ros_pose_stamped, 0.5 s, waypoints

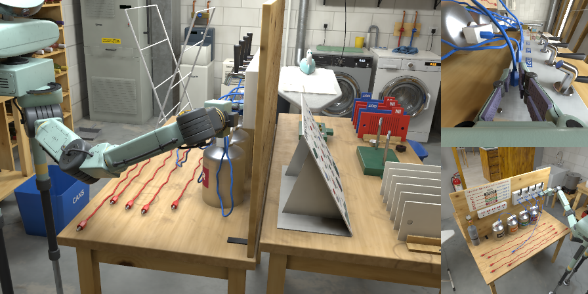R 854 -102 1136, 21 97 -13, -2 14 99, 15. Base. Camera 995 -1189 1458, -15 92 -36, 98 17 3
pose: {position: {x: 0.8541, y: -0.1020, z: 1.1355}, orientation: {x: 0.062, y: 0.749, z: 0.655, w: 0.085}}
gripper: {position: 0.0152}
base: {forward: 0.0000, left: 0.0000, turn_left: 0.000}

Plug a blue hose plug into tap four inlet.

pose: {position: {x: 0.8549, y: -0.1012, z: 1.1356}, orientation: {x: 0.062, y: 0.749, z: 0.655, w: 0.085}}
gripper: {position: 0.0274}
base: {forward: 0.0002, left: 0.0000, turn_left: 0.000}
